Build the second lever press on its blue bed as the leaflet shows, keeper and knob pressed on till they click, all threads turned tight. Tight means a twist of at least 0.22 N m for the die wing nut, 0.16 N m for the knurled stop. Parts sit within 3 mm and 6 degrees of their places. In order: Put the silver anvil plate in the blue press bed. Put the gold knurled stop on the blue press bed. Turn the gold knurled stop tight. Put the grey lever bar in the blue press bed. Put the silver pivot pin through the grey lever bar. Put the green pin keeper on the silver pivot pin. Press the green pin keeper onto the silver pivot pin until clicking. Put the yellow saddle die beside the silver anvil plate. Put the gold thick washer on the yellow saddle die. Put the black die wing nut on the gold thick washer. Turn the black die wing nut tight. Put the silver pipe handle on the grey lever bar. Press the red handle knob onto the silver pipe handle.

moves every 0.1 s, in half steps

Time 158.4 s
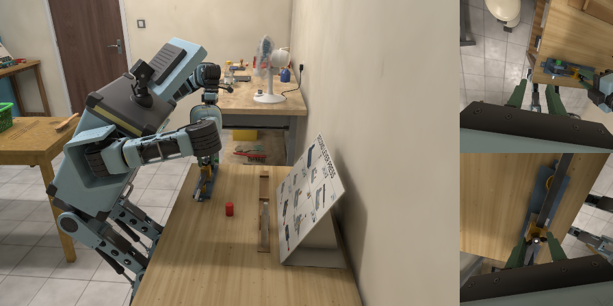C525 R472662562499600500406499466040e478599486 L479633614498598480491480402039e449606690

R500500498500612498500
R500500498500612498500e492472502
R500500498500612500500
R500500498500614500500
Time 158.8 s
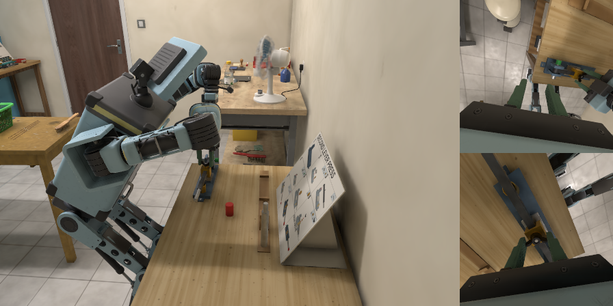C525 R472663562500600500407500537040e477594486 L479633614498598480491480402039e449606690

R498500498500614500500e490470506
R498500498498614500500
R498500500498612500500
R498498500500614500500
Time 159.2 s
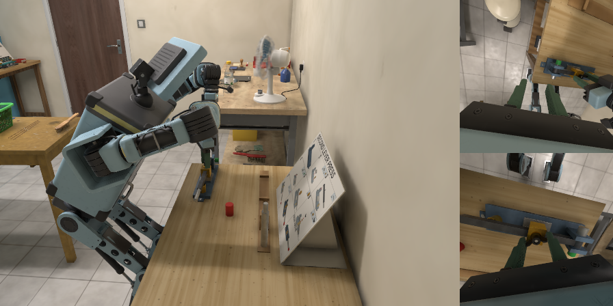C525 R472663562500600500476500597040e475588487 L479633614498598480491480402039e449606690

R498498500500614500500e486466510
R498498500500614500500
R500498500500612502500
R500498502500612502500
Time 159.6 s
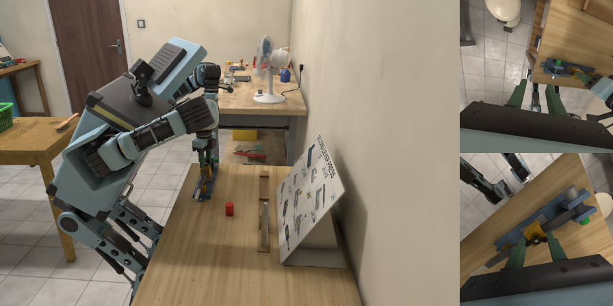C525 R472663562500600500557500582040e472582489 L479633614498598480491480402039e449606690

R500498502500612500500e481462519
R500498502500574500500
R500498502500530500500
hold
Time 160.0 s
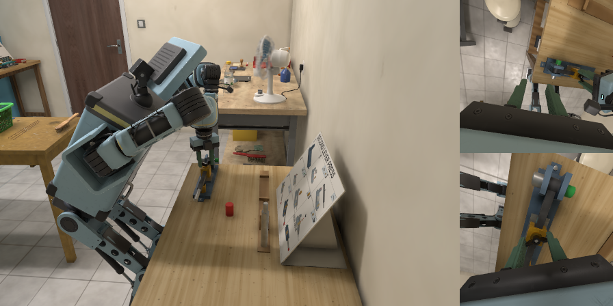C525 R472663562500600500591500541040e469576491 L479633614498598480491480402039e449606690

hold
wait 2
R500498500500500500511
hold
hold
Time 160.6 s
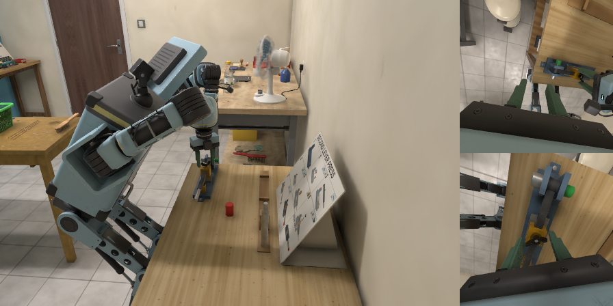C525 R472663562500600500592500540051e469576491 L479633614498598480491480402039e449606690

R500500500
R500500500500482500500
R500500500500440500500
R500500500500402500500
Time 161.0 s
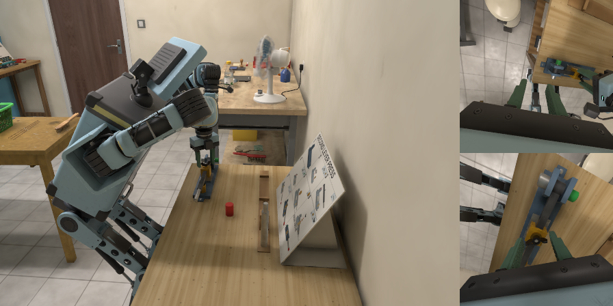C525 R472662563500600500587500550051e470578490 L479633614498598480491480402039e449606690

R500502498498388500500
R500502498498386500500
R500500500500388500500
R500500500500388500500e510524494
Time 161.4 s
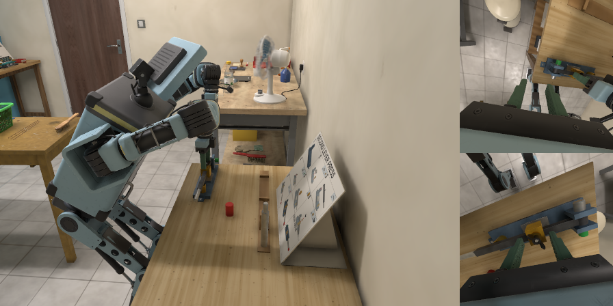C525 R472662562500600500512500599051e474586488 L479633614498598480491480402039e449606690

R500502498500388500500
R500500498500386500500
R500500498500388500500
R500500500500388500500
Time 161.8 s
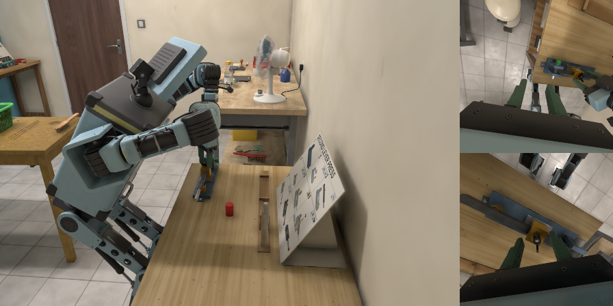C525 R472662562500600500435500576051e476592486 L479633614498598480491480402039e449606690

R500502500500386500500e506520500
R500500500500386500500
R500500500500386500500
R500500500500388500500
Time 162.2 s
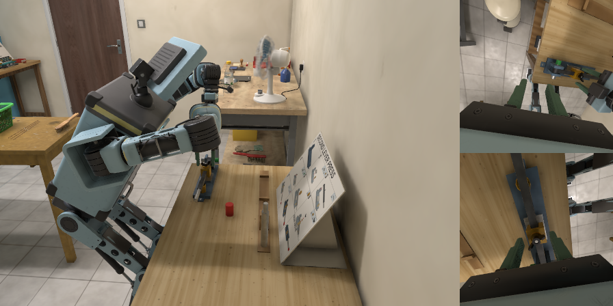C525 R472662562500600500401500511051e477597486 L479633614498598480491480402039e449606690

R502502500500388500500
R500502500500388500500e504518500
R502500500500388500500
R500500500500386500500
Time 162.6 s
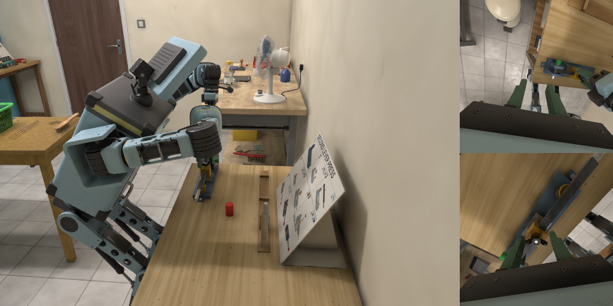C525 R472663562500600500433500426051e479601485 L479633614498598480491480402039e449606690

R500500500500388500500
R500500502500388500500e502512504
R500500502500386500500
R500500500500386500500
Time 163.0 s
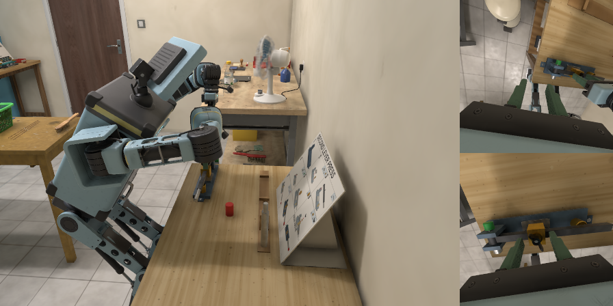C525 R472663562500600500511500401051e479605485 L479633614498598480491480402039e449606690

R500500500500388500500
R500500500500406500500
R500500500500446500500e500502504
hold
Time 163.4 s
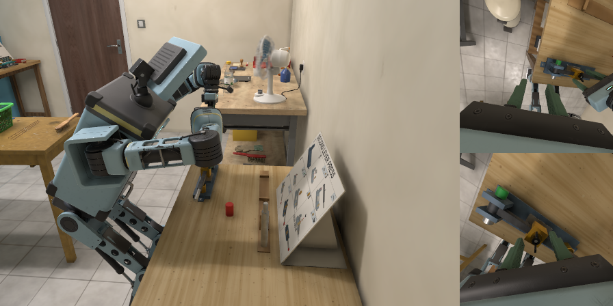C525 R472663562500600500569500427051e480607485 L479633614498598480491480402039e449606690

hold
R500500500500502500460
R500500500500500500460
R500500500500500500463
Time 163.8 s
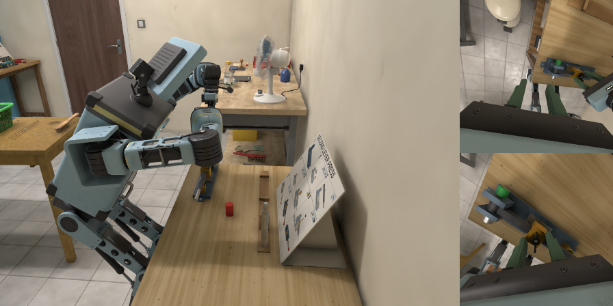C525 R472663562500600500569500428030e480607485 L479633614498598480491480402039e449606690

hold
hold
R500500500
R500500500500504500500
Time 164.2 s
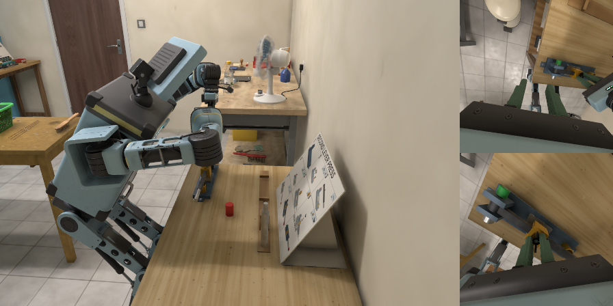C525 R472663562500600500569500428014e480607485 L479633614498598480491480402039e449606690

R500500500500538500500
R500500500500582500500
R500500500500608500500e500484502
R500500500500614500500
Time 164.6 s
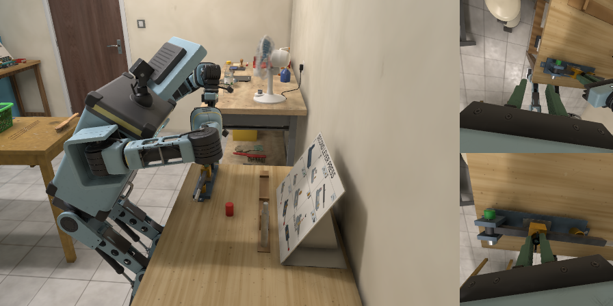C525 R472663562500600500515500401014e479605485 L479633614498598480491480402039e449606690

R500500500500612500500
R500500500500614500500e496478500
R500500500500614500500
R500500498500612500500
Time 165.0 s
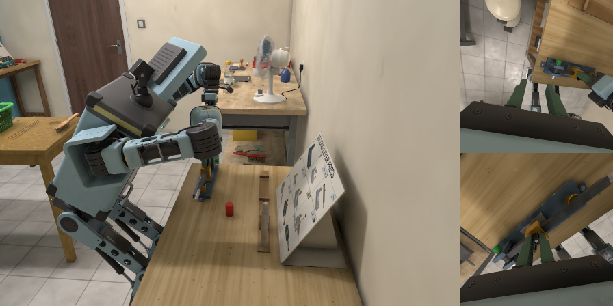C525 R472663562500600500436500423014e479601485 L479633614498598480491480402039e449606690

R500500498500614500500
R500500498500614500500
R500500500500614500500e494474502
R500500500500614500500
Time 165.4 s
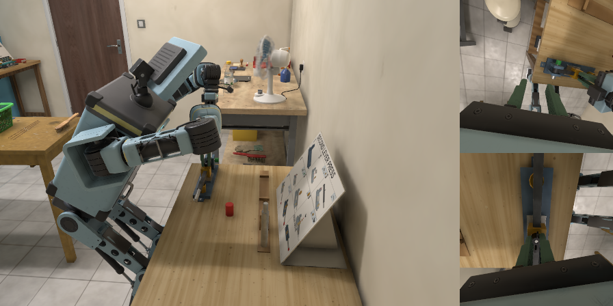C525 R472663562500600500400500497014e478598485 L479633614498598480491480402039e449606690

R500500500500612500500
R498500500500612500500
R498500500500612500500e492474504
R498500500500614500500
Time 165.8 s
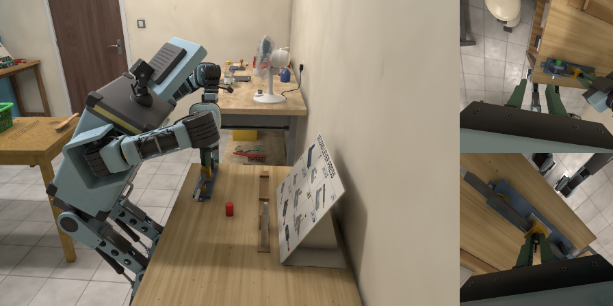C525 R472663562500600500431500572014e476593486 L479633614498598480491480402039e449606690

R498500500500614500500
R498500500500612500500
R498500500500612500500e488468510
R500500500500612500500
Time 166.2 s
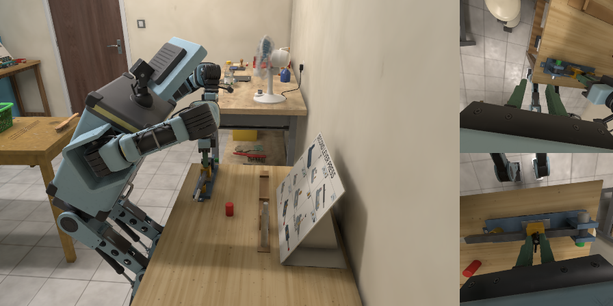C525 R472663562500600500508500600014e474587488 L479633614498598480491480402039e449606690

R500500500500612500500
R500500500500614500500
R500498502500614500500
R500498502500612500500e482464514
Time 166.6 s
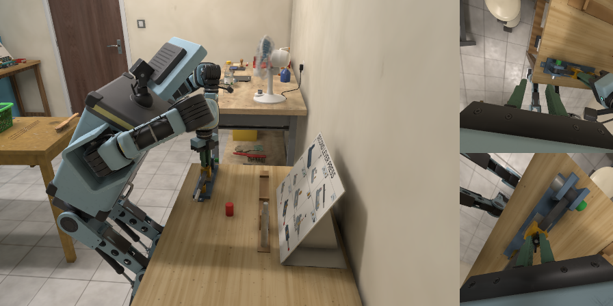C525 R472663562500600500580500560014e472581490 L479633614498598480491480402039e449606690

R500498502500576500500
R500498502500530500500
R500498500500506500500
hold
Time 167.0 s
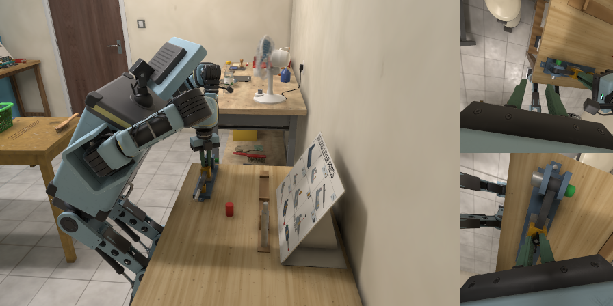C525 R472663562500600500592500540014e470578491 L479633614498598480491480402039e449606690

R500498502500500500537
hold
hold
hold
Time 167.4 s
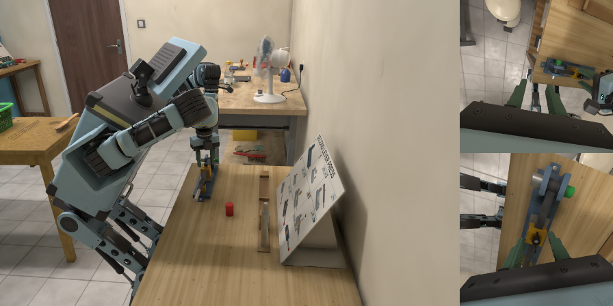C525 R472663563500600500592500540047e470578491 L479633614498598480491480402039e449606690

hold
hold
R500500498500496500500
R498500498500462500500
R498502500500416500500
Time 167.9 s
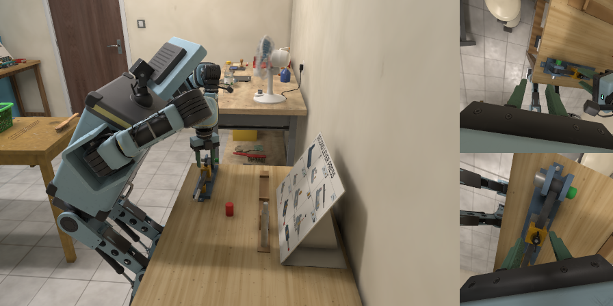C525 R472663562500600500590500544051e471578491 L479633614498598480491480402039e449606690

R500502500500392500500
R502500500500388500500
R500500498500386500500
R500500498500384500500e510524490
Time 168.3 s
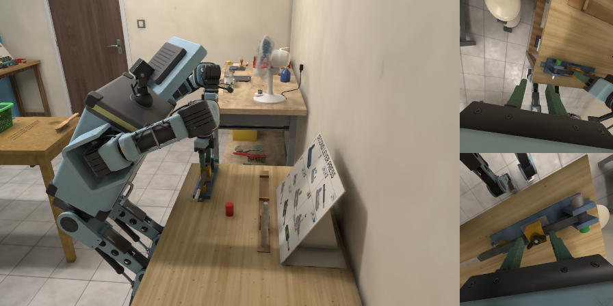C525 R472663562500600500522500598051e474586488 L479633614498598480491480402039e449606690

R500500500500386500500
R500500500500386500500
R500502498500386500500
R500500500500384500500
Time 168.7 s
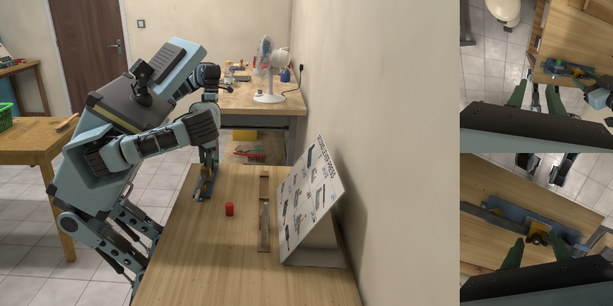C525 R472663562500600500450500587051e476592486 L479633614498598480491480402039e449606690

R500500500500384500500e506520496
R502500500500384500500
R500502500500386500500
R500500500500386500500
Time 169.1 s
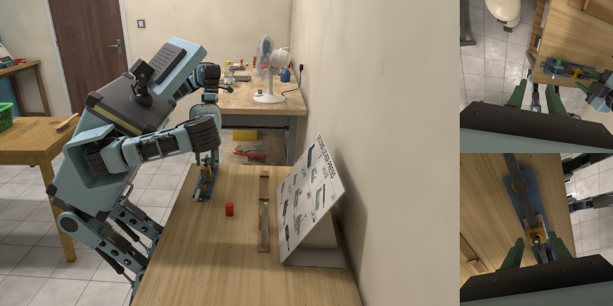C525 R472663562500600500402500518051e478597486 L479633614498598480491480402039e449606690

R502500500500386500500e504516498
R502500500500386500500
R500500500500386500500
R500502500500386500500
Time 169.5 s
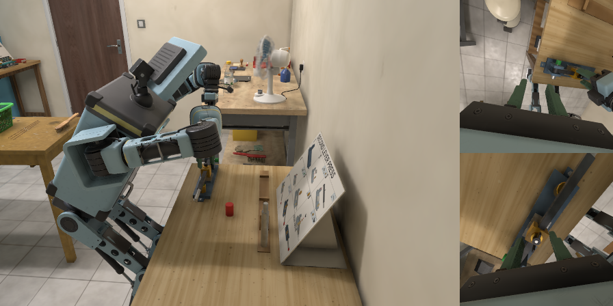C525 R472663562500600500428500430051e479601485 L479633614498598480491480402039e449606690

R500500500500386500500
R500500500500384500500e502512502
R500500502500386500500
R500500502500386500500
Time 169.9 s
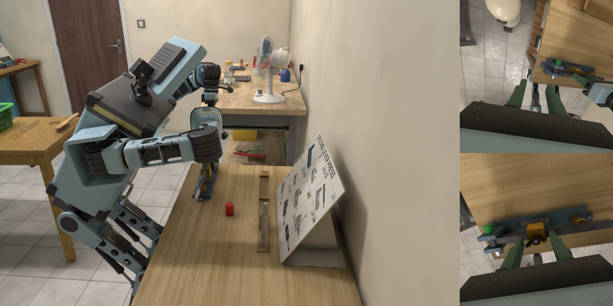C525 R472663562500600500506500400051e479605485 L479633614498598480491480402039e448606690

R500502500498386500500
R500502500498386500500
R498500500500384500500e502510498
R498500502500388500500 Le500500500
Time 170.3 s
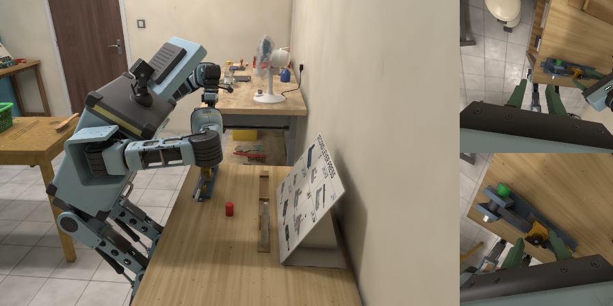C525 R472663562500600500578500438051e480608485 L479633614498598480491480402039e449607690

R500498500500422500500
R500498500500470500500
hold
hold
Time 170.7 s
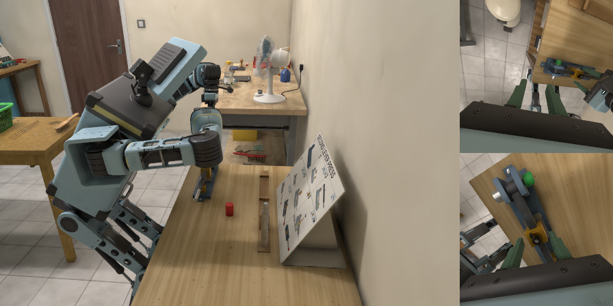C525 R472663562500600500595500469051e480608485 L479633614498598480491480402039e448606690

R500500500500500500460
R500500500500500500460
R502500500500500500460
R502500500500500500472
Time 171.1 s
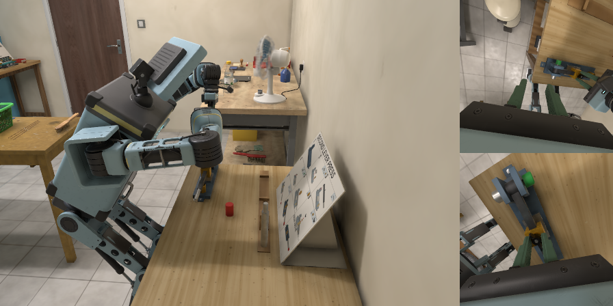C525 R472663562500600500595500469015e480608485 L479633614498598480491480402039e448606690

R500500500
hold
R500500500500504500500
R500500500500538500500
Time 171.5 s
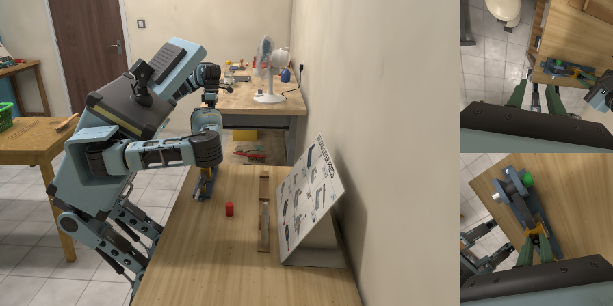C525 R472663562500600500595500468014e480608485 L479633614498598480491480402039e448606690

R500500500500582500500
R500500500500606500500
R500500500500612500500
R500500500500612500500e498484500
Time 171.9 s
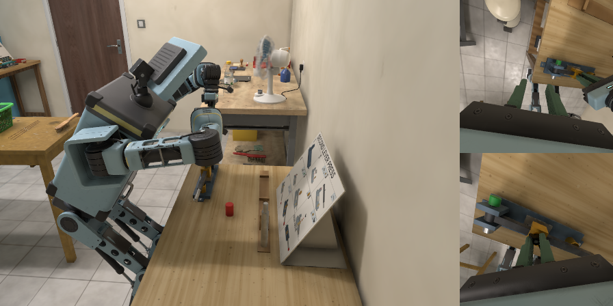C525 R472663562500600500552500414014e480607485 L479633614498598480491480402039e448606690

R500500500500612500500
R500500500500612500500
R500500498500614500500
R500500498500612500500e496480502
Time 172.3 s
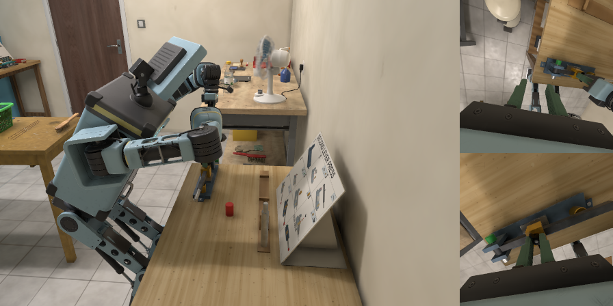C525 R472663562500600500462500408014e479604485 L479633614498598480491480402039e448606690

R500500498500610500500
R500500498500612500500
R500500498500612500500
R500500498500614500500e494474502
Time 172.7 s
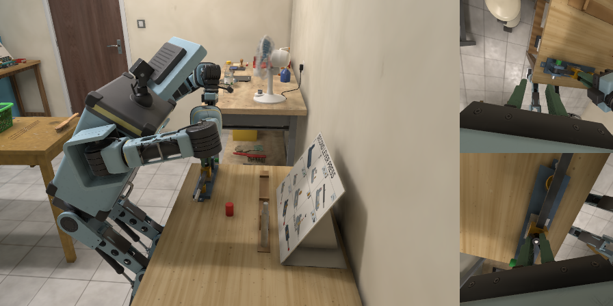C525 R472663562500600500406500467014e478601485 L479633614498598480491480402039e448606690

R500500498500612500500
R500500498500612500500
R500500498500610500500
R498500500500610500500
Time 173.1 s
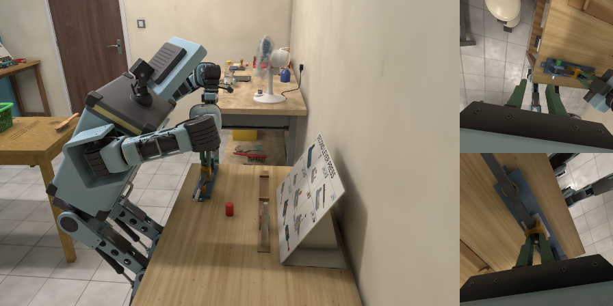C525 R472663562500600500412500547014e477596486 L479633614498598480491480402039e448606690

R498500500500612500500e492474508
R498500500500612500500
R498500500500614500500
R498498500500614500500
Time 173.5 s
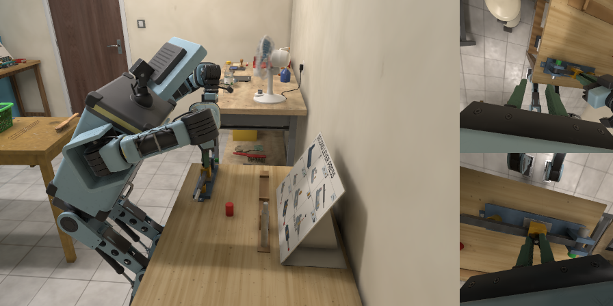C525 R472663562500600500475500597014e476591487 L479633614498598480491480402039e448606690

R498498500500612500500e488468510
R500498500500612500500
R500498500500608502500
R500498500500576500500
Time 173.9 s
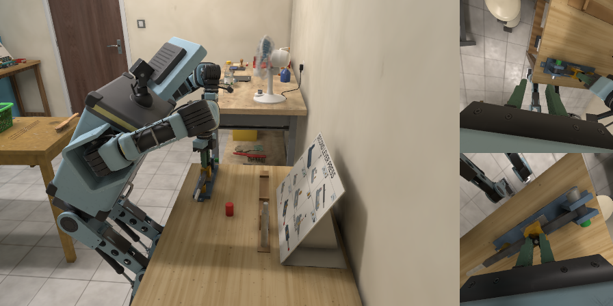C525 R472663562500600500551500586014e473585488 L479633614498598480491480402039e448606690

R500498500500532500500
hold
R502498500500504500500
hold
R502498500500504500519
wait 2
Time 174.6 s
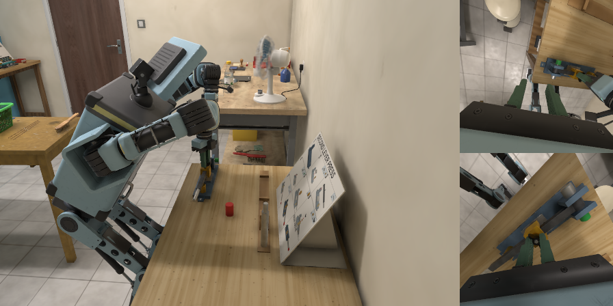C525 R472663562499600500556500583014e473584489 L479633614498598480491480402039e448606690

hold
hold
hold
R498498500
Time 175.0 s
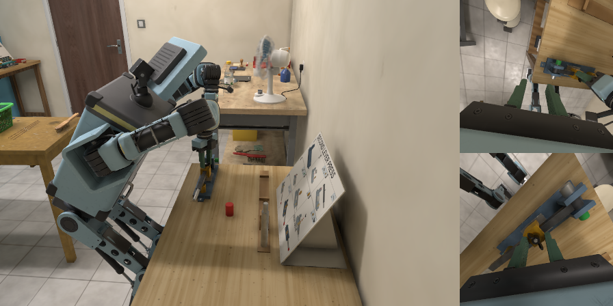C525 R472663562500600500557500582033e473584489 L479633614498598480491480402039e448606690

R498474500
R498442498500500500506
R488420482508514498500
R475412461518530496500e470466415
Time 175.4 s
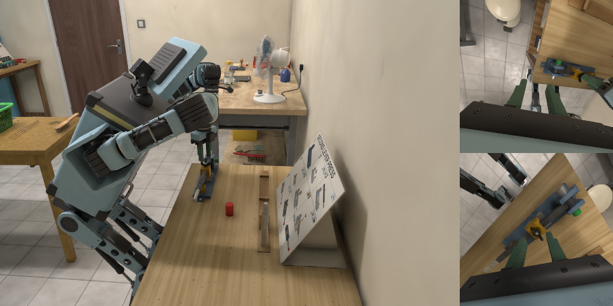C525 R472655562500600501558499581039e470579484 L479633614498598480491480402039e448606690

R482424428524540493500e465484377
R499444404526542495500e452498353
R515462392526544499500
R525474385526544501500
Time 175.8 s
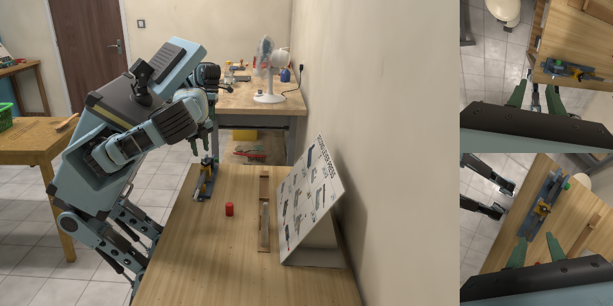C525 R470639542508598520581482555039e460577455 L479633614498598480491480402039e448606690

R531482385528542503500
R535488385528540505500
R537494385528540505500
R539496385528540507500e395568405
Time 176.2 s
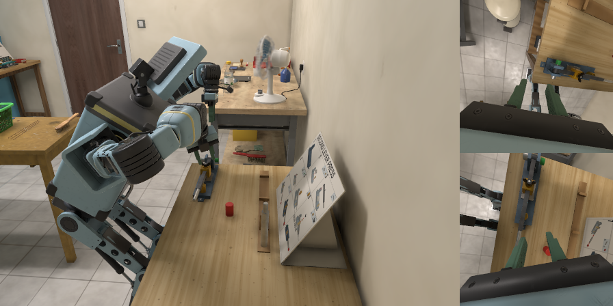C525 R477636518514592537594476524039e441591426 L479633614498598480491480402039e448606690

R543500385530540509500e398568425
R545502389530538511500e408566443
R547506391530536513500e423558460
R549510391530536513500e431544472
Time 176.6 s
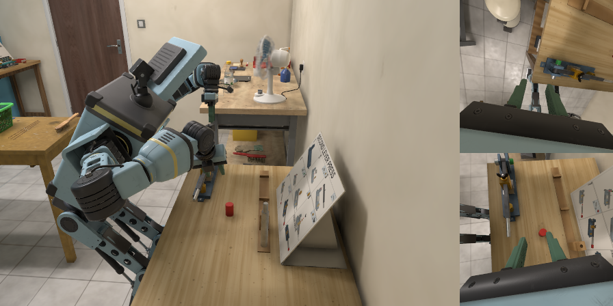C525 R487636494519583553598483491039e420605413 L479633614498598480491480402039e448606690

R551514393532534515500
R553518392532532517500
R555524394522524511500
R559530396512514506500
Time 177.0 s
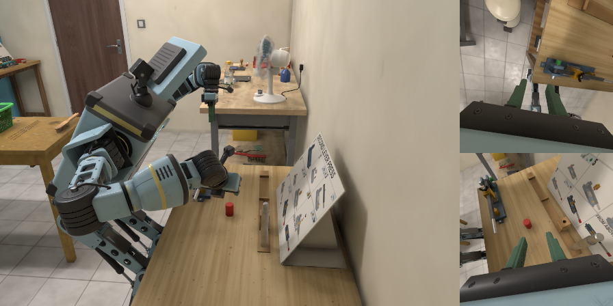C525 R499640471524572565594498467039e413611410 L479633614498598480491480402039e448606690

R563538402
R568544412
R566550432
R559554458
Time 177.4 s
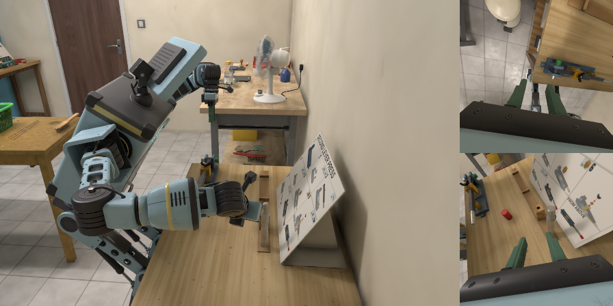C525 R513649452525570567594500465039e421613412 L479633614498598480491480402039e448606690

R548552485
R532542507e532500511
R516526514e520500507
R506508508e504500502
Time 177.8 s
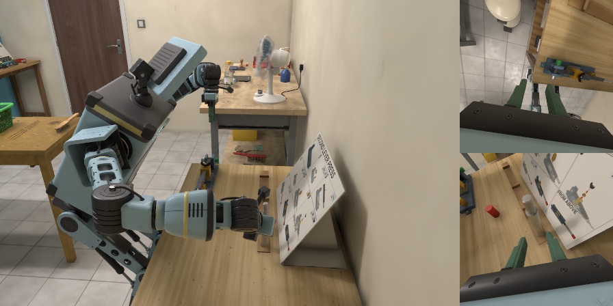C525 R520658451525570566594500465039e429614415 L479633614498598480491480402039e448606690

hold
hold
R508508514500500502500
R515516526
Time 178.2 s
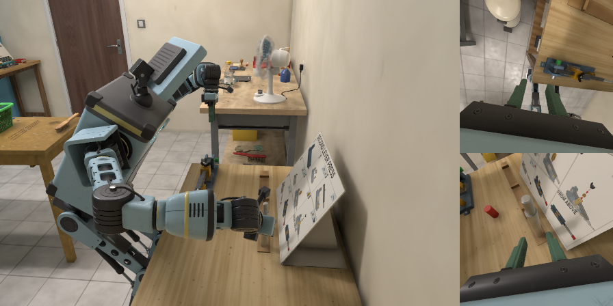C525 R521658452525571566594500465039e430614415 L479633614498598480491480402039e448606690

R515522530
R513524526
R509524524
R509524524
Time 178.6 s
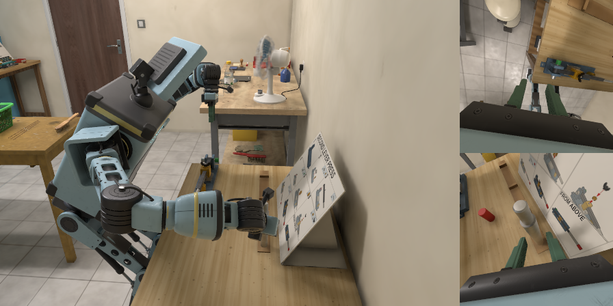C525 R524663458525571566594500465039e433615417 L479633614498598480491480402039e448606690

R509524522
R509522520
R504514514
hold
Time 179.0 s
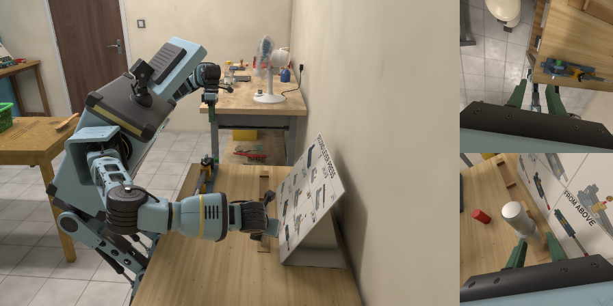C525 R525668462525571566594500465039e435617418 L479633614498598480491480402039e448606690

R500500500
hold
R500500500500500500473
hold
